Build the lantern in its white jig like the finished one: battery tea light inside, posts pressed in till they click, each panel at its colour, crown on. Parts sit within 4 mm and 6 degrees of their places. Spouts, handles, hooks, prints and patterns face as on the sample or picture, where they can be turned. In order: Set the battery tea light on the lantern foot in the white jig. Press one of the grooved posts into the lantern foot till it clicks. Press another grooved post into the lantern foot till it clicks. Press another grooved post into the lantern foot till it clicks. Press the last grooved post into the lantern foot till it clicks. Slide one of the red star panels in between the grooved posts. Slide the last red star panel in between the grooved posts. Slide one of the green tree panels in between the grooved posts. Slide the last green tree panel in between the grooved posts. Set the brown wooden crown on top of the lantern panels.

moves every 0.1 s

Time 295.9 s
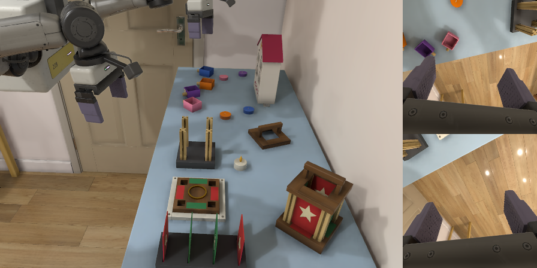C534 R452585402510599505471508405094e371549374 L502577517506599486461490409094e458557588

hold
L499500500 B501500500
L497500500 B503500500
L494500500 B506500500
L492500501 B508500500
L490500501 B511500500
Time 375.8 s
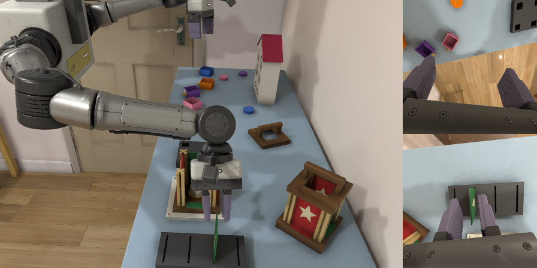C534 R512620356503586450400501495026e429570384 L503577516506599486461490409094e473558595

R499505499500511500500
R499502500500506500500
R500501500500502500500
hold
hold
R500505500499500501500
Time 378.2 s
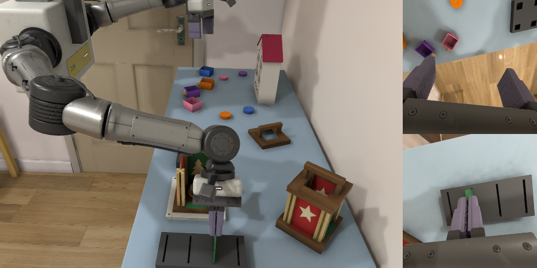C534 R512630356498586449400500503002e433574386 L503577516506599486461490409094e473558595

R500497500
R500493500
R500487500
R500482500500499500500e498488500
R500478500500495500500e494488497
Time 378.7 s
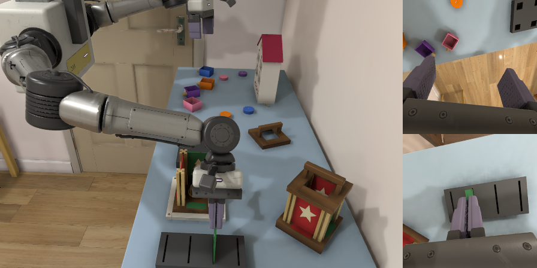C534 R512624356499586449400500502002e432571386 L503577516506599486461490409094e473558595

R501477501500491500500e490491495
R501477502500486500500
R500476503500483500500
R500475504500482500500
R500476506500482500500
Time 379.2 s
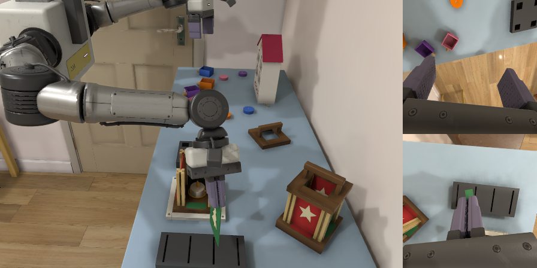C534 R512610357514586451404500473002e425567382 L503577516506599486461490409094e473558595

R500477509500482500500
R498478511500482500500
R497479514500482501500
R497481516500482501500
R496485519500482500500
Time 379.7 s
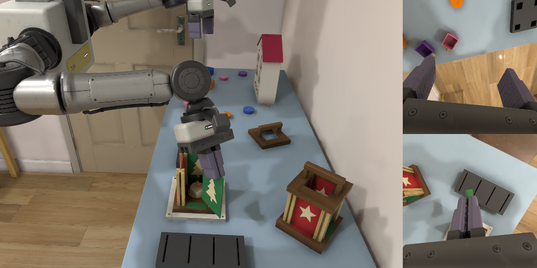C534 R511599365529586458419499442002e417565378 L503577516506599486461490409094e473558595

R495488521500482500500
R494491523501482500500
R494494524501482500500e487499495
R494497525500482500500
R494499526500481500500
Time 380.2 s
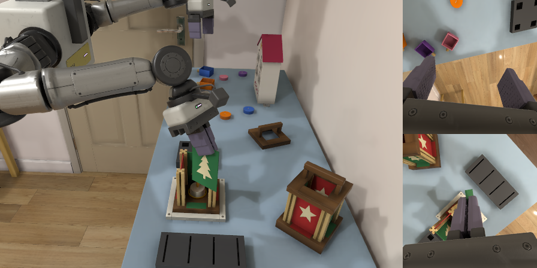C534 R507595378542586470444499417002e409565375 L503577516506599486461490409094e473558595

R494501525500482500500
R494501524500482500500
R494501521501482500500
R495501519501482501500
R496502515500482501500
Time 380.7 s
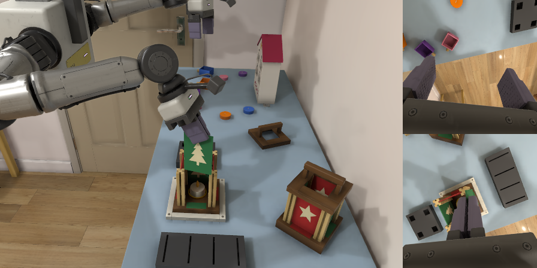C534 R504596390549586487475499403002e404567373 L503577516506599486461490409094e473558595

R498502512500482500500
R499502508500485500500
R499502505500488500500
hold
hold
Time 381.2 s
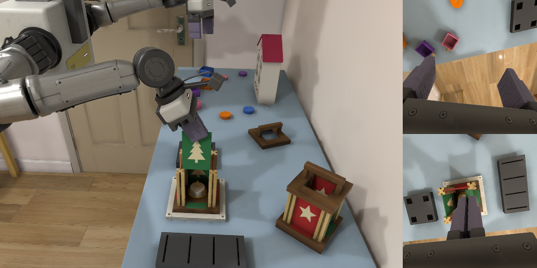C534 R504597393551586497496499400002e402569372 L503577516506599486461490409094e473558595

R500500500500500500500
hold
R500501500
R500502499501500500500
R500504499501499499500
R500505500
R500506500
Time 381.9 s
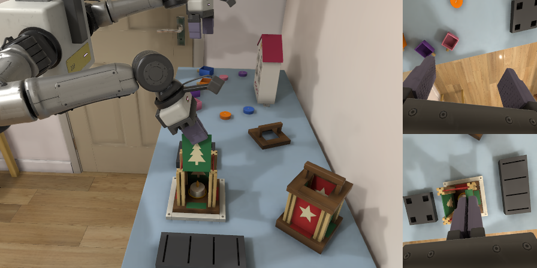C534 R504598393552586499497500400002e402570372 L503577516506599486461490409094e473558595

R500507500
R500506500
R500503500
hold
hold
